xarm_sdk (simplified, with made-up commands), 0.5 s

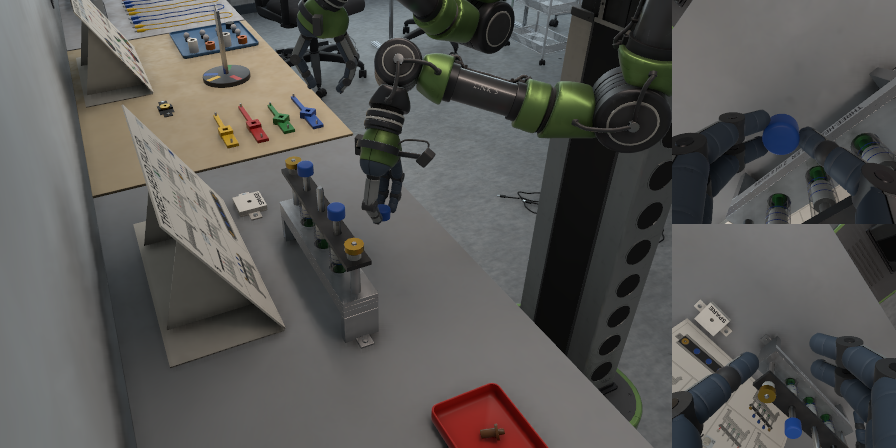R 417 -207 1082, 0 -1 -100, -81 59 0, 39, tips 0 -28 145, 12 28 146, -12 28 147. L 427 34 947, -2 -2 -100, 76 64 -2, 20, tips 0 19 146, 12 -19 147, -12 -19 147. Base. Camera 817 795 1549, -30 -75 -59, -91 40 -5
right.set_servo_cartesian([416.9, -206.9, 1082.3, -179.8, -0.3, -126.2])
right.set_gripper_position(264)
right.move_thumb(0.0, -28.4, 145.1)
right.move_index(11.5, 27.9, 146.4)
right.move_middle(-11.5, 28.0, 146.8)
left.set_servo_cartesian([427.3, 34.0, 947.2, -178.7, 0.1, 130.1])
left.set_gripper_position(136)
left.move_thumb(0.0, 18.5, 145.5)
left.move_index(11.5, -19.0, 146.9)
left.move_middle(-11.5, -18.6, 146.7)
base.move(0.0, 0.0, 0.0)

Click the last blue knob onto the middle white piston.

right.set_servo_cartesian([416.9, -207.1, 1082.4, -179.8, -0.2, -126.2])
right.set_gripper_position(262)
right.move_thumb(0.0, -28.6, 145.1)
right.move_index(11.5, 28.7, 146.4)
right.move_middle(-11.5, 28.0, 146.9)
left.set_servo_cartesian([512.1, 0.1, 1034.7, -177.6, 0.2, 124.3])
left.set_gripper_position(39)
left.move_thumb(0.0, 13.4, 144.0)
left.move_index(11.5, -13.8, 145.3)
left.move_middle(-11.5, -15.6, 145.8)
base.move(0.0, 0.1, 0.0)
